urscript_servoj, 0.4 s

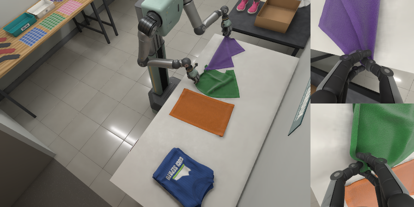R joints -19 9 -16 118 -16 -76 33, 401 -120 847, 34 13 -93, 94 2 35, 0, tips 0 -7 142, 23 -5 144, 0 11 149, -23 -7 142. L joints 28 -7 89 94 -42 -100 -45, 395 524 852, 36 -17 -92, -93 -1 -36, 1, tips 0 7 143, 23 12 141, 0 -12 149, -23 3 143. Torso joints 869. Base. Camera 885 -1111 2266, -40 37 -84, 82 56 -14
servoj([-0.3288, 0.1634, -0.2807, 2.0681, -0.2786, -1.3205, 0.5713]) # right
rq_move(255) # right
set_thumb([0.000, -0.007, 0.142]) # right
set_index([0.023, -0.005, 0.144]) # right
set_middle([0.000, 0.011, 0.149]) # right
set_ring([-0.023, -0.007, 0.142]) # right
servoj([0.4957, -0.1161, 1.5526, 1.6480, -0.7400, -1.7480, -0.7867]) # left
rq_move(253) # left
set_thumb([0.000, 0.007, 0.143]) # left
set_index([0.023, 0.012, 0.141]) # left
set_middle([0.000, -0.012, 0.149]) # left
set_ring([-0.023, 0.003, 0.143]) # left
set_torso([0.869])
set_base([0.000, 0.000, 0.0000])

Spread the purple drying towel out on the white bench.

servoj([-0.3386, 0.1744, -0.2909, 2.0567, -0.2463, -1.2984, 0.5523]) # right
rq_move(151) # right
set_thumb([0.000, -0.036, 0.145]) # right
set_index([0.023, 0.030, 0.147]) # right
set_middle([0.000, 0.033, 0.146]) # right
set_ring([-0.023, 0.029, 0.147]) # right
servoj([0.4956, -0.1161, 1.5514, 1.6488, -0.7400, -1.7490, -0.7860]) # left
rq_move(255) # left
set_thumb([0.000, -0.011, 0.132]) # left
set_index([0.023, 0.012, 0.140]) # left
set_middle([0.000, 0.008, 0.141]) # left
set_ring([-0.023, 0.006, 0.141]) # left
